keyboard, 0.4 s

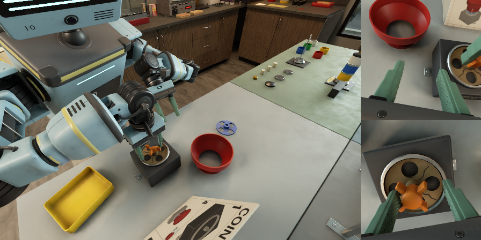R -114 444 327, 1 100 0, -75 1 -66, 62. L -49 408 450, 41 66 -63, -84 1 -54, 47. Base. Camera 550, -2 69 72, 100 3 0

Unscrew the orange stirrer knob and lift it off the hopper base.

R> a38 s6
